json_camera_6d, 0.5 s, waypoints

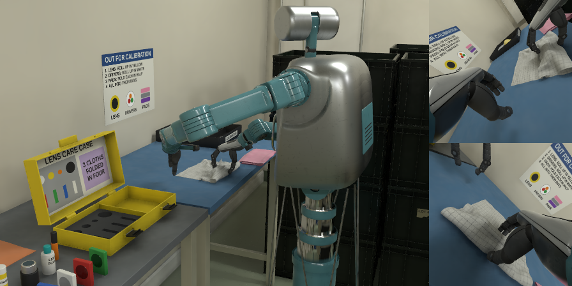R 34 102 2010, -19 92 33, -90 -30 32, 51, tips 15 16 125, 21 81 126, 4 82 125. L -152 93 1866, -4 87 50, 14 50 -86, 40, tips 14 -20 124, 21 -74 125, 4 -75 125. Base. Camera 1462, 1 -97 -26
{"right": {"position": [0.034, 0.102, 2.010], "rotation": [-0.398, 0.236, -0.886, -0.897, -0.300, 0.323], "gripper": 0.051, "thumb": [0.015, 0.016, 0.125], "index": [0.021, 0.081, 0.126], "middle": [0.004, 0.082, 0.125]}, "left": {"position": [-0.152, 0.093, 1.866], "rotation": [0.989, -0.034, 0.144, 0.142, 0.496, -0.857], "gripper": 0.040, "thumb": [0.014, -0.020, 0.124], "index": [0.021, -0.074, 0.125], "middle": [0.004, -0.075, 0.125]}, "base": [0.000, 0.000, 0.000]}

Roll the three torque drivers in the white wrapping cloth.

{"right": {"position": [0.031, 0.101, 2.010], "rotation": [-0.398, 0.236, -0.886, -0.898, -0.299, 0.324], "gripper": 0.028, "thumb": [0.015, 0.023, 0.124], "index": [0.021, 0.075, 0.125], "middle": [0.004, 0.076, 0.125]}, "left": {"position": [-0.152, 0.093, 1.866], "rotation": [0.989, -0.034, 0.144, 0.142, 0.496, -0.857], "gripper": 0.040, "thumb": [0.015, -0.020, 0.124], "index": [0.021, -0.074, 0.125], "middle": [0.004, -0.075, 0.125]}, "base": [0.000, 0.000, 0.000]}
